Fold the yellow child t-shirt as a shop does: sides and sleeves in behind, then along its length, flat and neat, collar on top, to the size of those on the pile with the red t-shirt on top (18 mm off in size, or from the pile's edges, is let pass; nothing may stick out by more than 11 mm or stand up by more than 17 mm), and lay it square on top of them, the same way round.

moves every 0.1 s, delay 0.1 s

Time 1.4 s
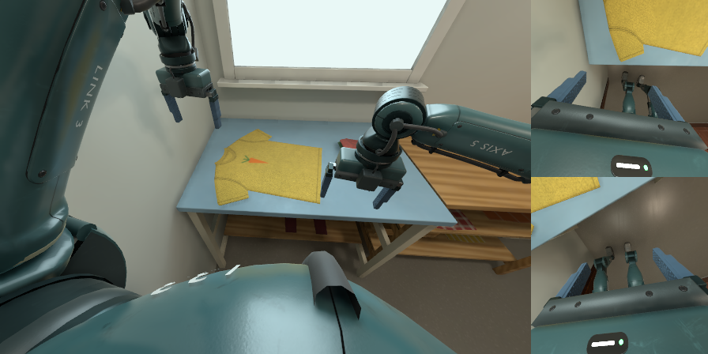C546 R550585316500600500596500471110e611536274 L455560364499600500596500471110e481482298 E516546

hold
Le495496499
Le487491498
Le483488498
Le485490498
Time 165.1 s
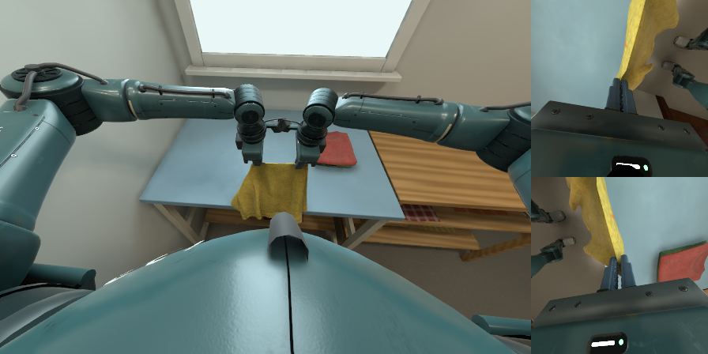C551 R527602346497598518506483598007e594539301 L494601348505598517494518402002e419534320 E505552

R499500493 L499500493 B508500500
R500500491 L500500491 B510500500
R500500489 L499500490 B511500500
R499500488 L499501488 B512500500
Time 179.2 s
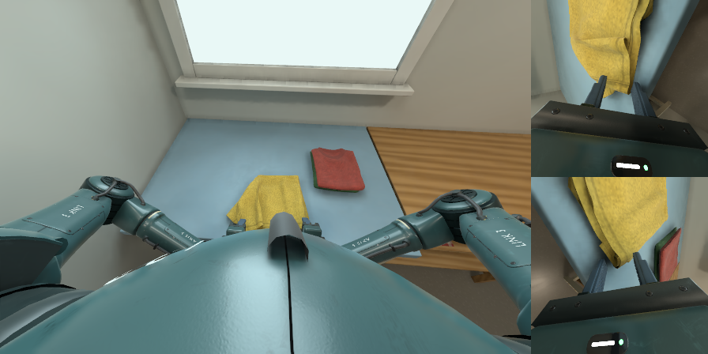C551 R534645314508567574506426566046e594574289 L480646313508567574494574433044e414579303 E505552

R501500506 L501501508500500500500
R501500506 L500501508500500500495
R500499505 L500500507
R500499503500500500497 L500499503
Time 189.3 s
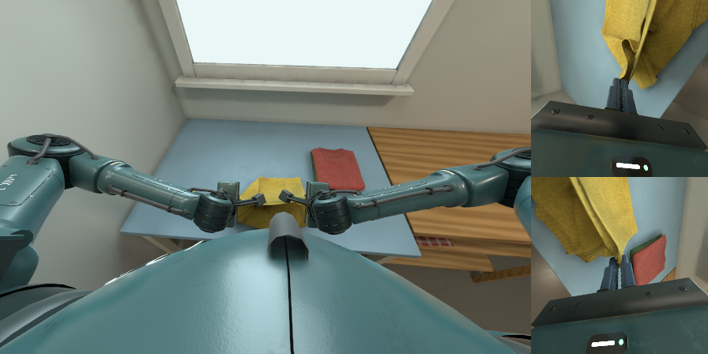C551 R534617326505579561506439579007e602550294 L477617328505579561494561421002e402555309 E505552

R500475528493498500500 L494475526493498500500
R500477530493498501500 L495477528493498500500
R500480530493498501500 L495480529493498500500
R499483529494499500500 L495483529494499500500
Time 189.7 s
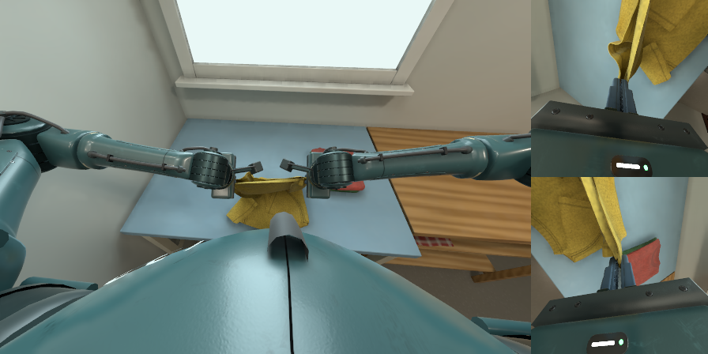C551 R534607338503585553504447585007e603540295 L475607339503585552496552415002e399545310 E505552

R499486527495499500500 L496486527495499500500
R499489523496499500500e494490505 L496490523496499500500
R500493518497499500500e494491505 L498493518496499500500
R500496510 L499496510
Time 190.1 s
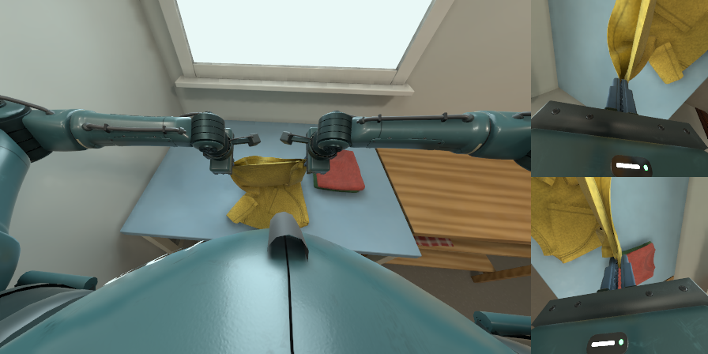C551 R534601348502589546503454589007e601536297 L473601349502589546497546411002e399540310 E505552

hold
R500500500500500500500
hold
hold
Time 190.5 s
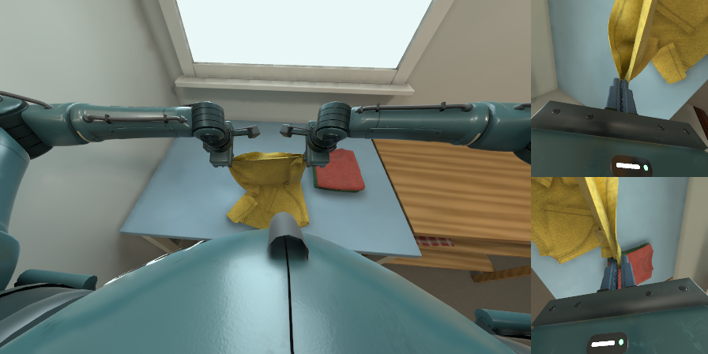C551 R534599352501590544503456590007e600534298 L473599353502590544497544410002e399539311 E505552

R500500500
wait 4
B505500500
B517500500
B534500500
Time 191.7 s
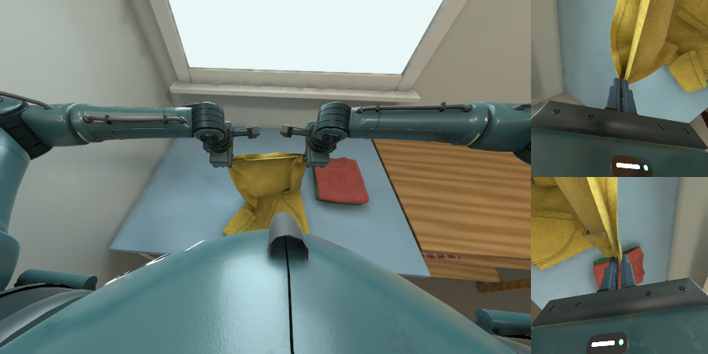C552 R534599351501590544503456590007e600534297 L473599352501590544498544410002e399540310 E505552

B533500500
B516500500
hold
hold
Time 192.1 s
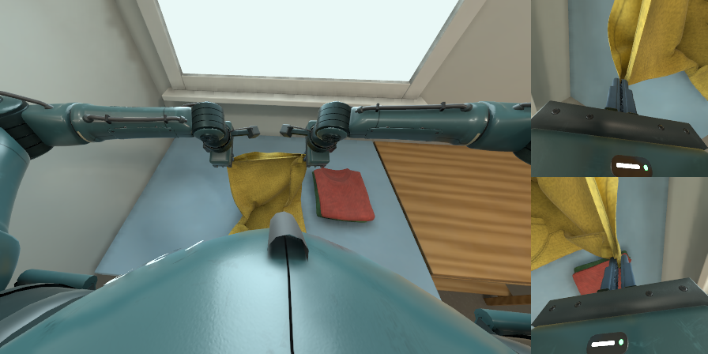C552 R534600351501590544503456590007e600534297 L473600352501590543498543410002e399539310 E505552

hold
hold
hold
hold
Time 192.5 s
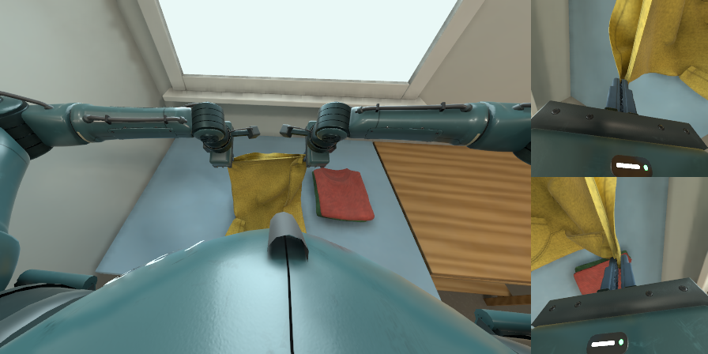C551 R534599351501590544503456590007e600534298 L473599352501590544497544410002e399540310 E505552

hold
hold
hold
hold
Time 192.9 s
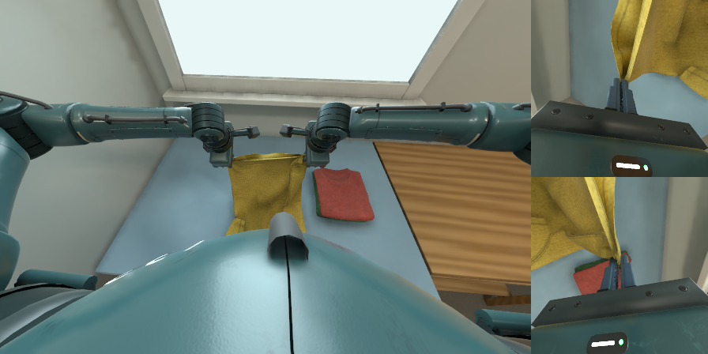C551 R534599351501590544503456590007e600534298 L473599352501590544498544410002e399540310 E505552

hold
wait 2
R500500508 L500501508
R501501517 L501501517
R501504526499499500500 L501504526499499500500
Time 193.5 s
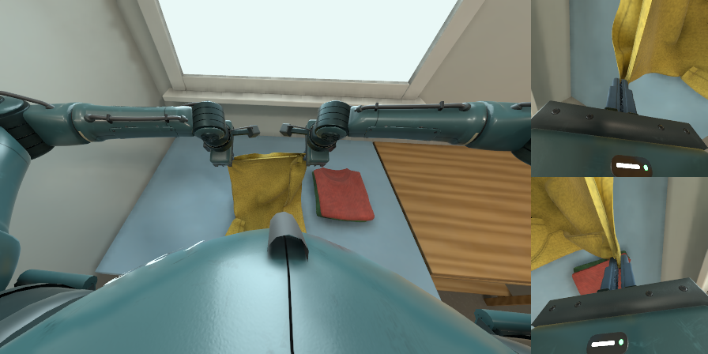C551 R534599354501590544503456590007e599534298 L473599355501590544498544410002e399540311 E505552

R501507530 L501506531
R501509534499499500500 L501509534499499500500
R501512535499499500500 L501512535
R501516536 L501517535
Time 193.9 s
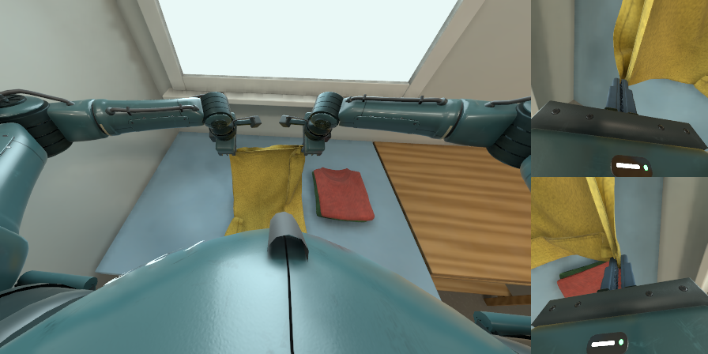C551 R535602366501590543501457590007e595536301 L474602367501591542499542409002e404541313 E505552

R500520534 L501520533500500500500
R500522530 L500523529
R500523524e481512507 L500523525e517510506
R500522519e483510505 L500522519e514508505
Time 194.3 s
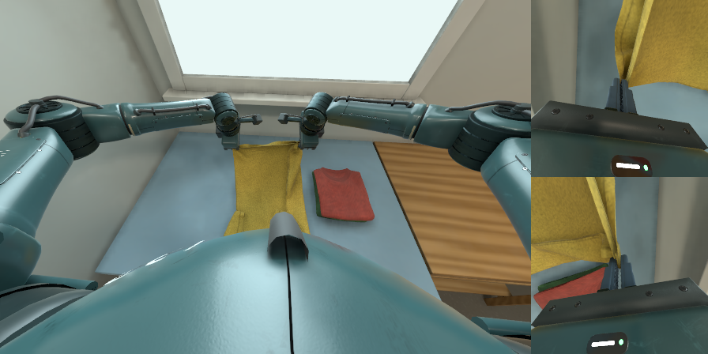C551 R535610378501591542501458591007e587542305 L474610379501591542499542409002e411545316 E505552

R500517514 L500518514
R500509508 L500510507
R500503503
hold
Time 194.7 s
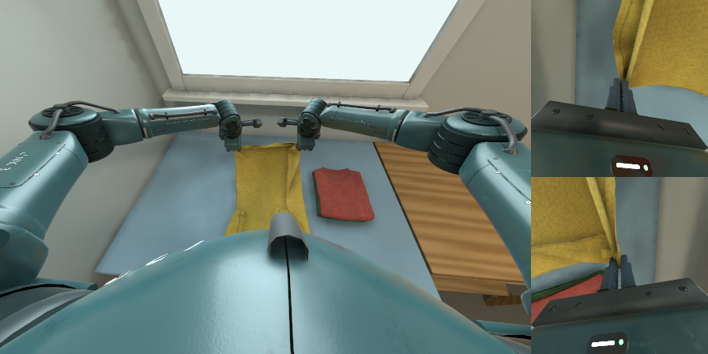C551 R535617385501591542501458591007e581545306 L474617385501591542499542409002e416548317 E505552

L500500499
hold
hold
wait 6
Re502503500 Le499502500
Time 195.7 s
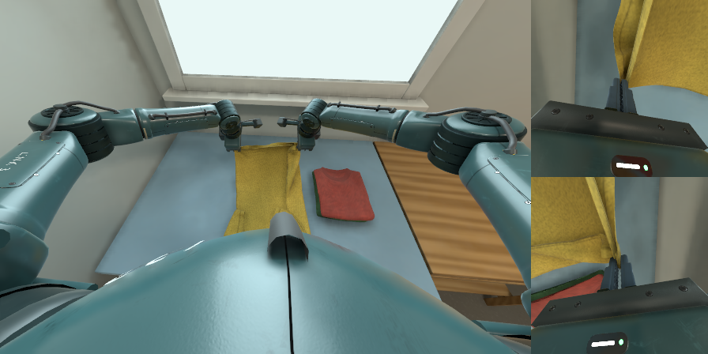C551 R535617385501590543501457590007e581545306 L474617385501591542499542409002e415548317 E505552

R500499500e503505500 L500499500e498504500
Re503506500 Le498506500
Re503505500 Le498507500
Re503507500 Le497509500
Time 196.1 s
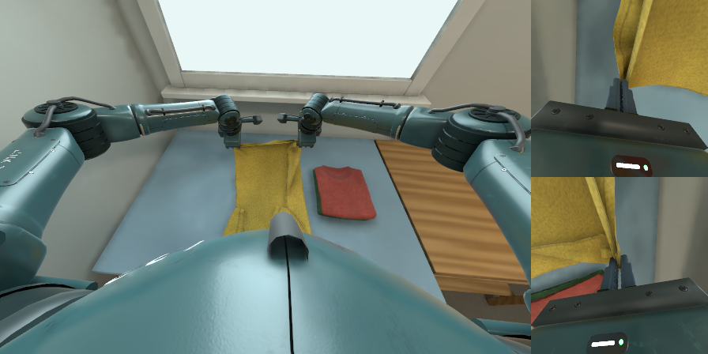C551 R535613385501590543501457590007e582543306 L474613385501591542499542409002e415546318 E505552

Re504509500 Le497510500
Re504510500 Le498510500
R500499500e503510500 Le498510500
Re503510500 Le498511500
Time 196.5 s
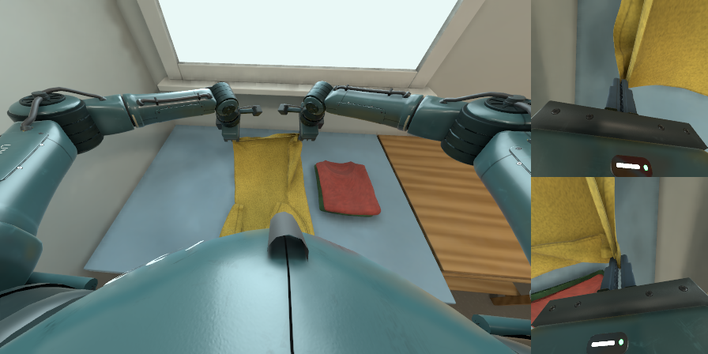C551 R535605385501590543501457590007e583539306 L474605385501591542499542409002e414542318 E505552

Re503511499 L500500499e497512500
Re503511499 Le498512500
Re502511499 Le498511500
Re502511499 Le499512500
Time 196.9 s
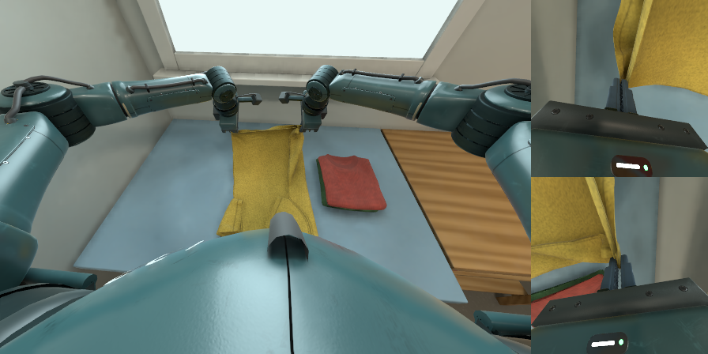C551 R535596385501590543501457590007e584534306 L474596385501591542499542409002e413538318 E505552

R500500499e501510499 L500501500e500512500
Re501510499 Le500511500
R500501500e501510499 Le500510500
Re500508499 Le499509500
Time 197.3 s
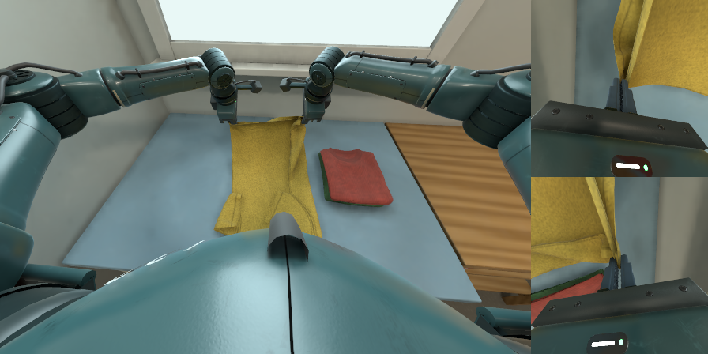C551 R535587384501590543501457590007e585530306 L474587385501591542499542409002e412533318 E505552

hold
Re500506500 Le501506499
R500500500 L500500500
L500502500
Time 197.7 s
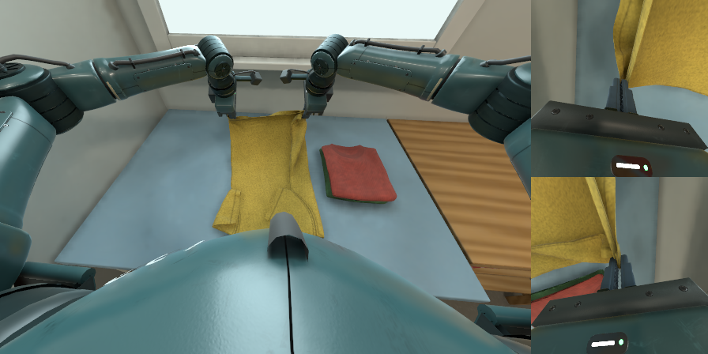C551 R535583385501590543501457590007e585528306 L474583385501591542499542409002e412532318 E505552

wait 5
R500500500
hold
R500501501 L500501500
R500504503 L500504503
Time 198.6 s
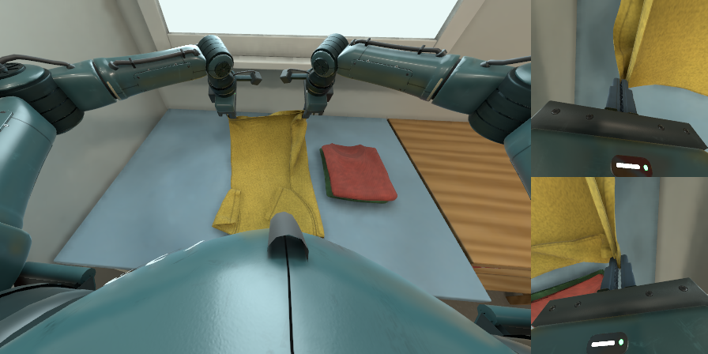C551 R535582385501590543501457590007e585528306 L474583385501591542499542409002e412532318 E505552

R500508506 L500508506
R500512509 L500513510
R500516511 L500516512
R500519513 L500519513
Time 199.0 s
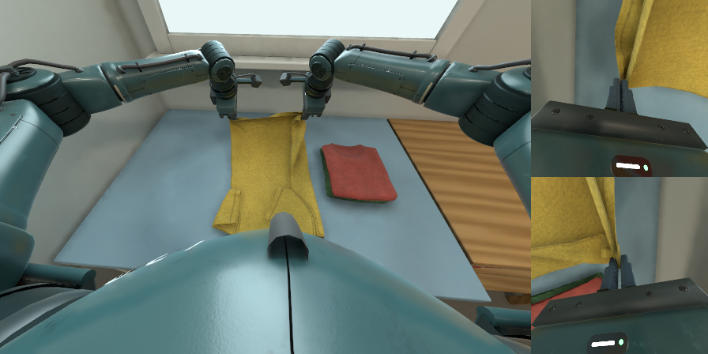C551 R535586387501591542501458591007e583530306 L474587388501591542499542409002e414534318 E505552

R500520514 L500521514
R500522515 L500523514
R500524515 L500524515
R500525515 L499525515
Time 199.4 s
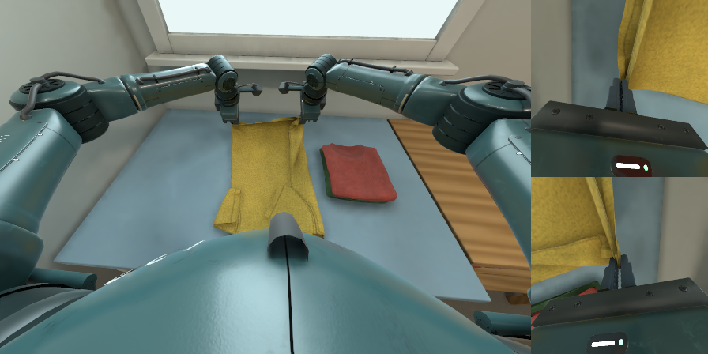C551 R535595393501591542501458591007e578535308 L474596394501591542499542409002e418538319 E505552

R500524514500500501500 L500525514
R500523513 L500525513
R501522511500500500500 L500523512
R500521510 L500521510
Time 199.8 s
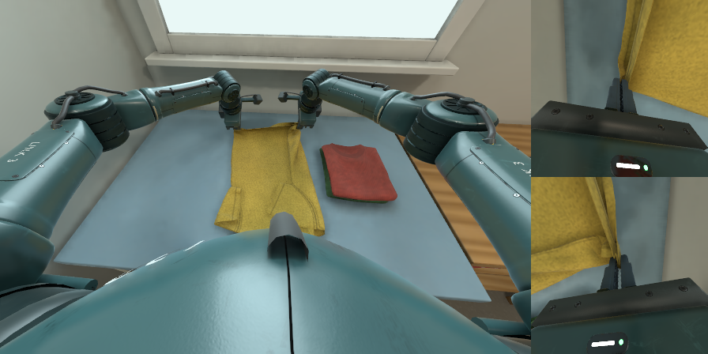C551 R536605399500591542501458591007e570542310 L474606400501591542499542409002e424544321 E505552

R500518509 L500518508
R500515508 L500514507
R500510506 L500510505
R499506503 L500506503
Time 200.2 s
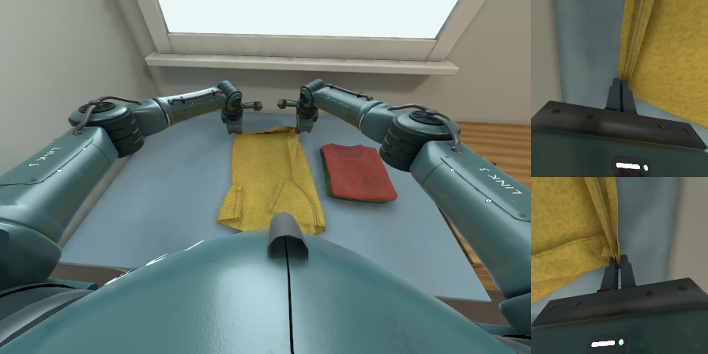C551 R536612402500591542501458591007e562547310 L475613403501591542499542409002e429548321 E505552

hold
hold
hold
R501500501500500500497
hold
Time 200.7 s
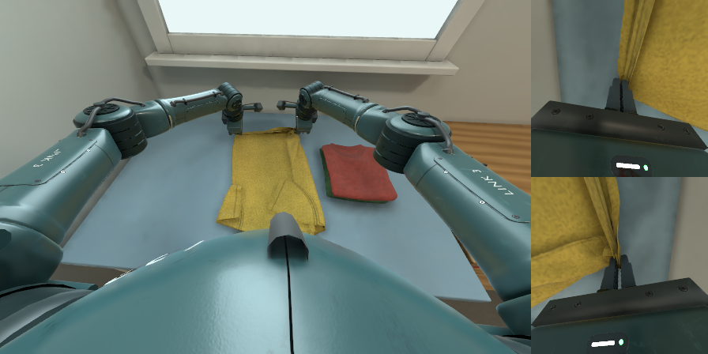C551 R535613403500591542501458591007e559548310 L475614403501591542499542409002e430549321 E505552

R500499501500500500504
hold
R500499502501500500508
R500499502
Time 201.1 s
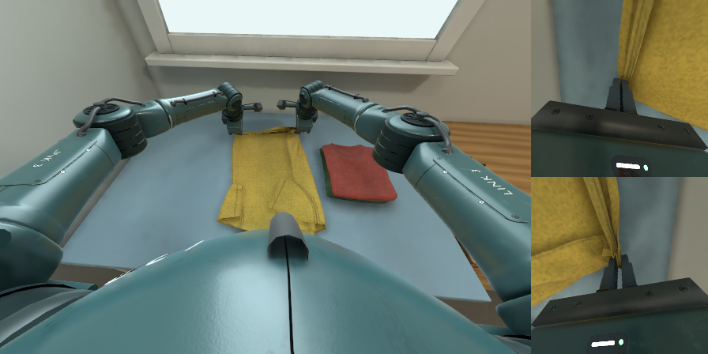C551 R536612403500591542501458591009e559548310 L475614403501591542499542409002e430549321 E505552

R500499503501500500507
R500498503
R500498504501500500503
R500498506503500500500
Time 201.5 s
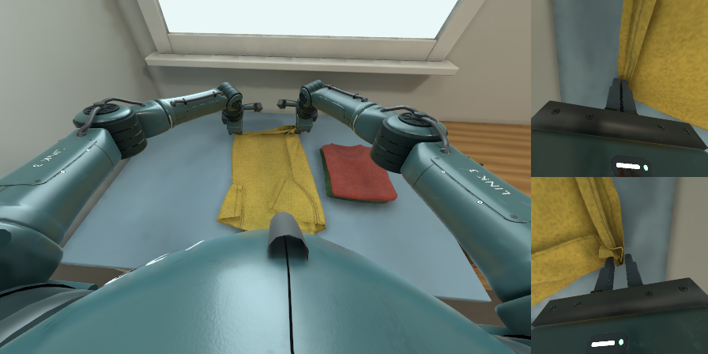C551 R536612404500590543501457590023e558548310 L474614403501591542499542409002e430549321 E505552

R499498508505500500503
R500498510506500500500
R501498511507500500500
R501498512508500500500
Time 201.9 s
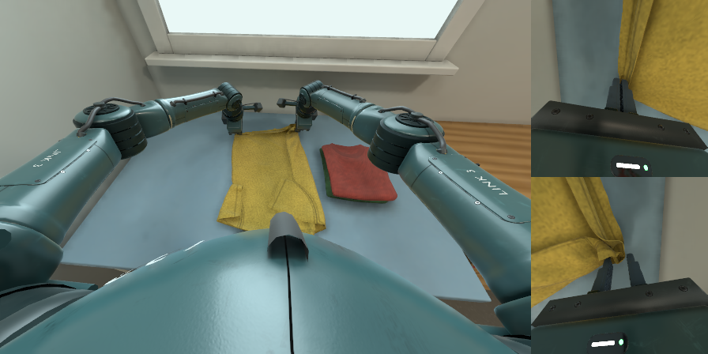C551 R536611408500587550501450587026e557548310 L474614403501591542499542409002e430549321 E505552

R500498512508501500500
R500498511508501500500
R498496508507500500500
R498491504
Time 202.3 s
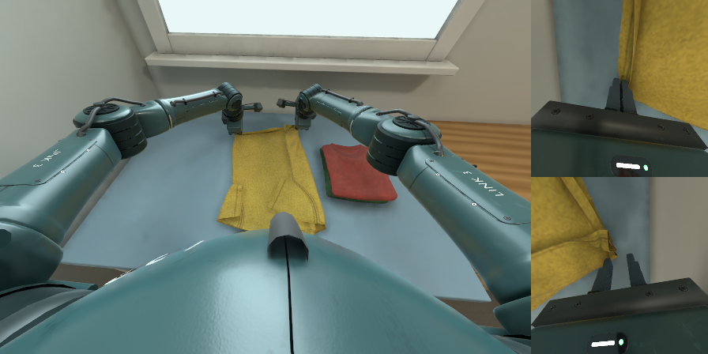C551 R536610412501581558501442581026e557549310 L474614403501591542499542409002e430549321 E505552

R498485502499500500500
R497482500496500500500
R496482498494500500500
R497484496492500500500
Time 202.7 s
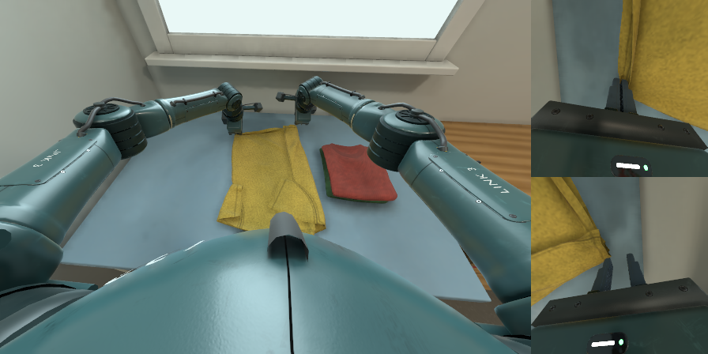C551 R535604413501582558501442582026e556547310 L474614403501591542499542409002e430549321 E505552

R496486493491500500500
R496488491491500500500
R496489490492500499500
R496491490494499500500e497494502
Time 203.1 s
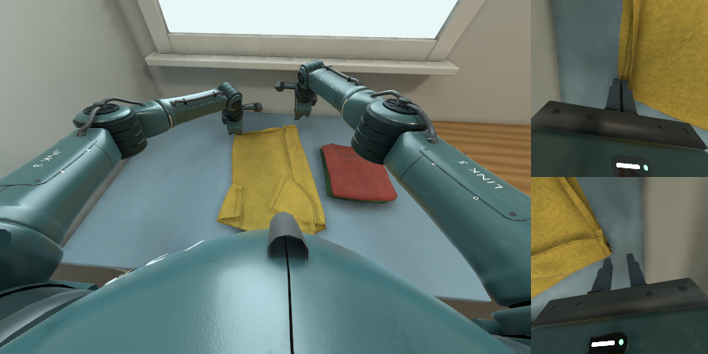C551 R533598410500588547501453588026e548542311 L474614403501591542499542409002e430549321 E505552

R497492492495499500500e504495502
R500495496e502496502
hold
hold
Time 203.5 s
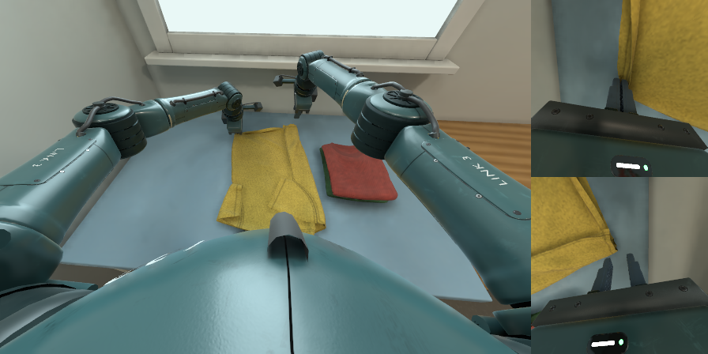C551 R532595408500591542501458591026e546539311 L474613403501591542499542409002e430549321 E505552

hold
hold
hold
R499499496499502501500
R499498492497504502500
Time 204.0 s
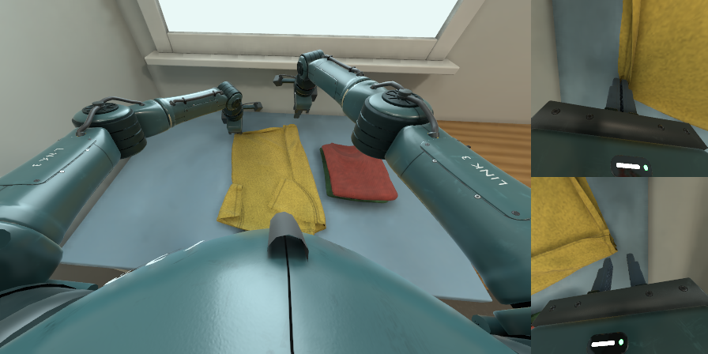C551 R532595408500591542501458591026e546539311 L474613403501591542499542409002e430549321 E505552

R500497489496506503500
R498497486496506504500
R497496484495507505500
R497496483495507506503
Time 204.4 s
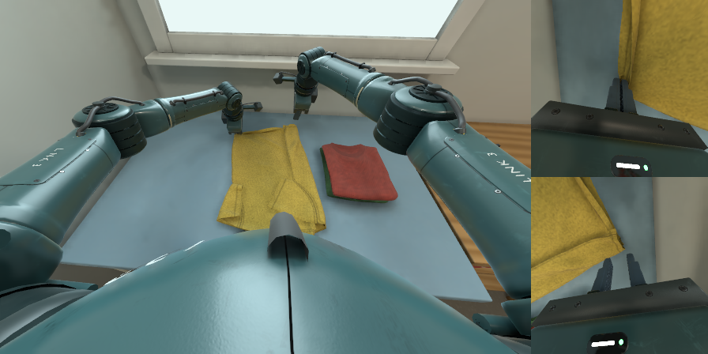C551 R531594402499593538510463592026e556538311 L475613403501591542499542409002e430549321 E505552

R496496482494508506500
R496496480494509506500
R495496479493510507500
R494496477492510507500
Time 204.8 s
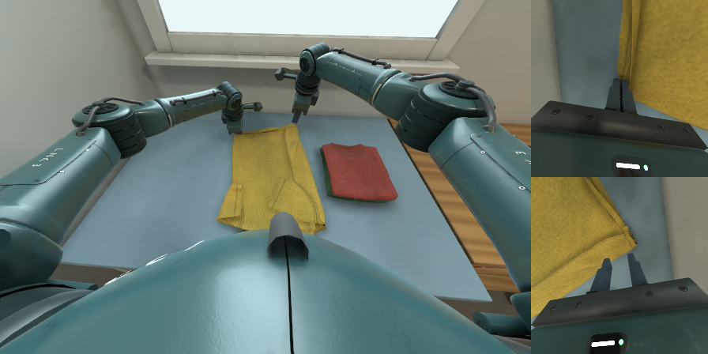C551 R529592395495595531525471593029e564536311 L474613403501591542499542409002e430549321 E505552

R494497476492510507500
R493497475492511508503
R493498474491512508500
R492498474491513509500e516500497
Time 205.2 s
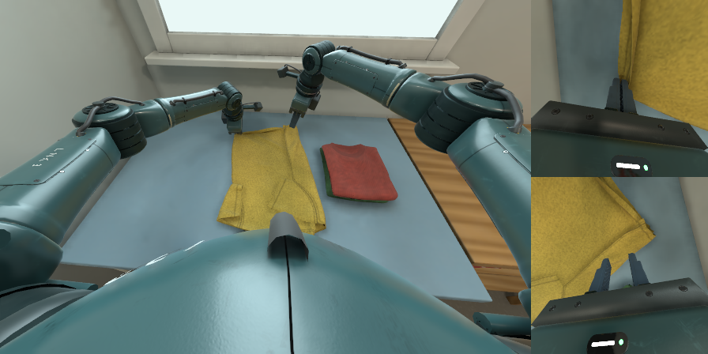C551 R526591385488597522542485590032e572536310 L474613403501591542499542409002e429549321 E505552

R491498473491513509500e517500496
R491498472491513509500e517501496
R490499471490513509500 Le500497501
R490499471490513509503
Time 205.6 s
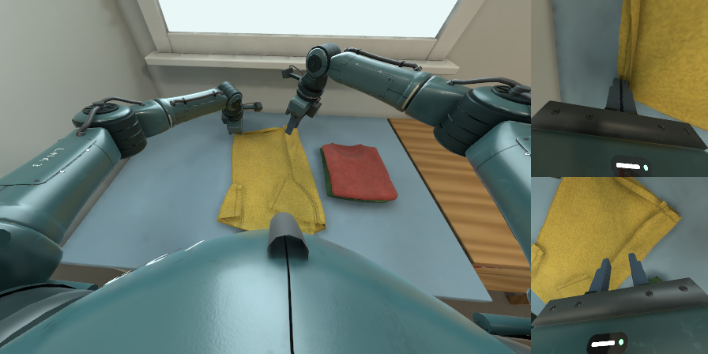C551 R522590373479597513559502581032e579536308 L475613403501591542499542409002e430549321 E505552

R489500470491512509500
R489501470491512508500
R488502470491512508500
R487503471492512508500
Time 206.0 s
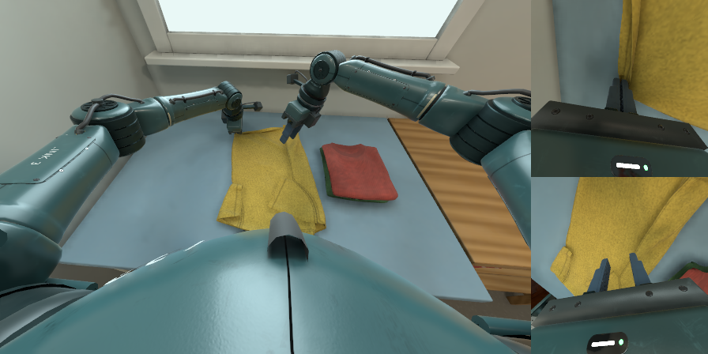C551 R518590361469595505571519567035e586539305 L474613403501591542499542409002e430548321 E505552

R486504470492512509500
R486505471492512509503e513507493
R485505472491511508500
R485506473492511508500
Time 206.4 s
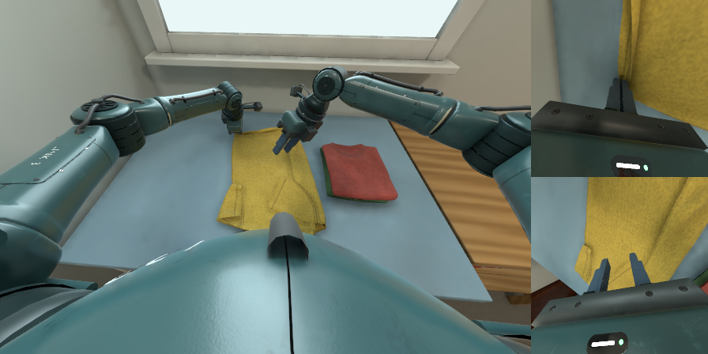C551 R512592350459591502578533553035e592543302 L474613403501591542499542409002e429548321 E505552

R485506473492511508500
R486506475492511508500
R486505478492510507500
R486506479493510507500
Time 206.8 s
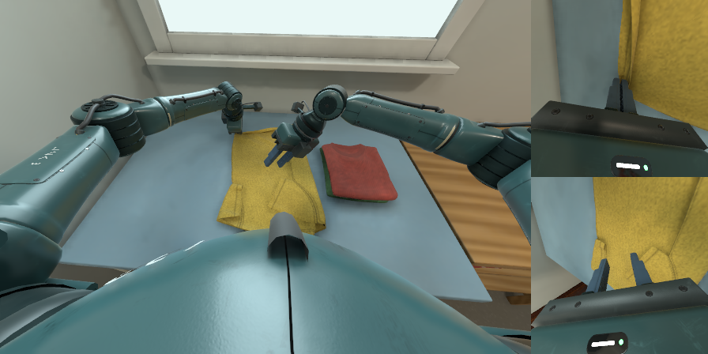C551 R506594340449586500580547536038e596547299 L474613403501591542499542409002e430548321 E505552

R486507481493510507500
R487507482494508506500
R486508485495507505500
R485508486495507504500
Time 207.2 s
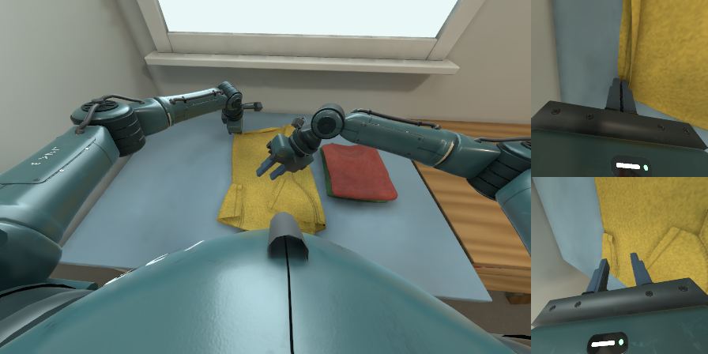C551 R500597332441581499579558520038e598552296 L474613403501591542499542409002e430548321 E505552

R485508488495506504500
R486508490496505504500
R486509491497505504500
R487508492497505504500e496506500
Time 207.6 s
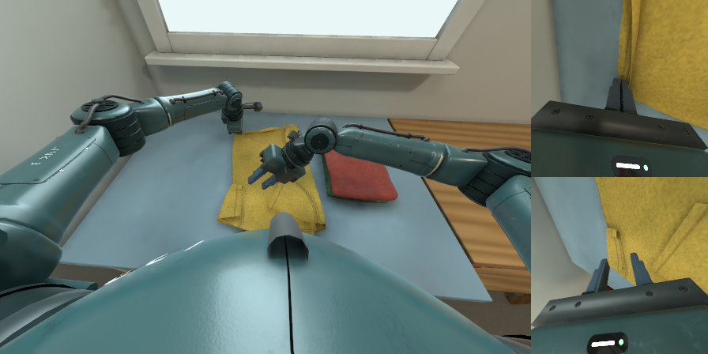C551 R494600327437577500577563509038e597556296 L474613403501591542499542409002e430548321 E505552

R488508493497505503500
R489507494497504503500
R490506495497503502500
R492505496498503502500
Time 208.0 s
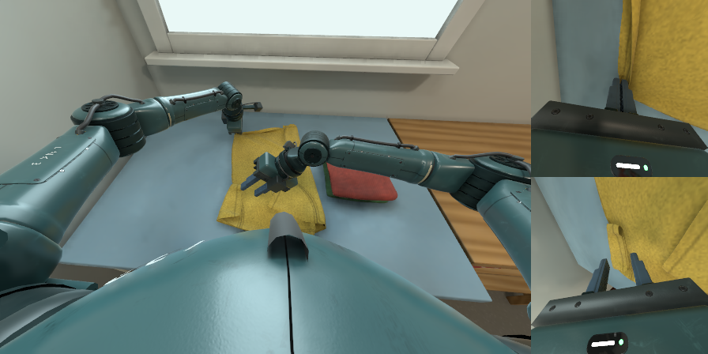C551 R489604323433574501574567501038e595559296 L474613403501591542499542409002e430548321 E505552

hold
hold
hold
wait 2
R499503500
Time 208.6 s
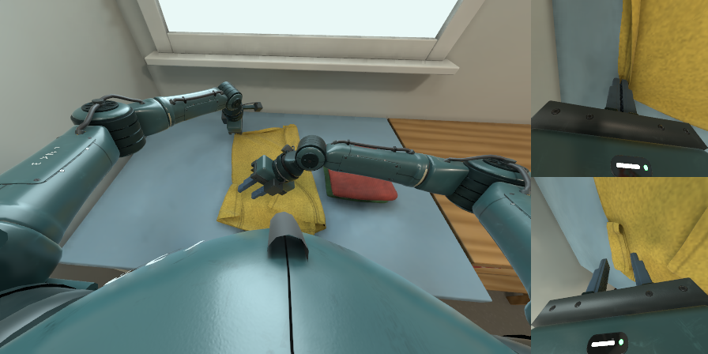C551 R487605322432573501573568498038e594560296 L474613403501591542499542409002e430548321 E505552

R497505500
R496508500500501501500
R496508500
R495508500500501501500
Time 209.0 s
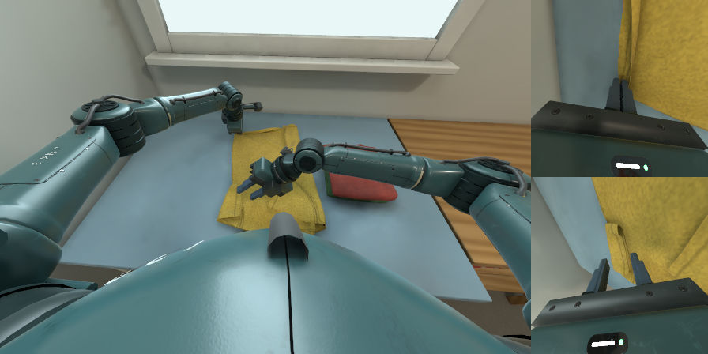C551 R486607323431573502572569497038e593561296 L475613403501591542499542409002e430548321 E505552

R494507500
R494507500500501500500
R495505500500501500497
R495504500
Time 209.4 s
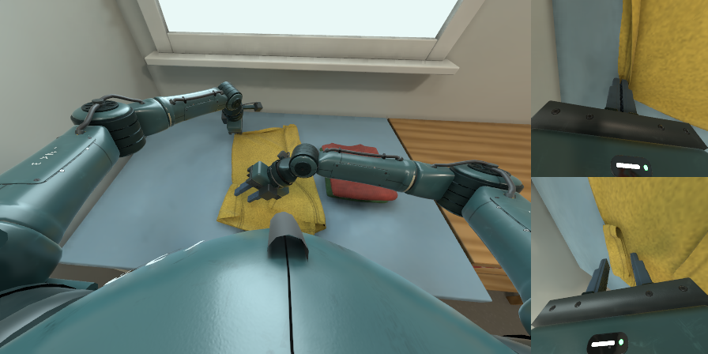C551 R483610323431572503572569497038e591564296 L474613403501591542499542409002e430548321 E505552

R494502500
R494501500
R494501500500500500496
R495501500
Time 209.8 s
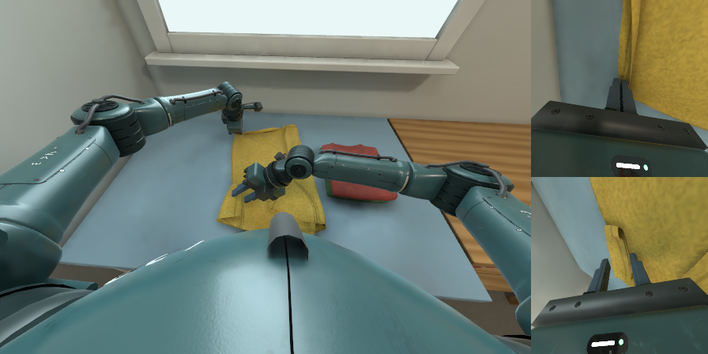C551 R481611323431572503572569497032e589565297 L474613403501591542499542409002e430548321 E505552

R496500500
R496500500
R497500500500500500497
R497500500
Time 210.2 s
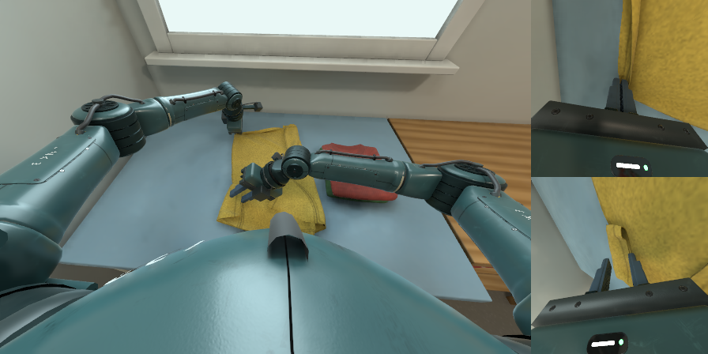C551 R479611323431572503572569496031e588565297 L474613403501591542499542409002e430548321 E505552

hold
R499500500
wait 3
R501500499500500498500
R501499499500500496500
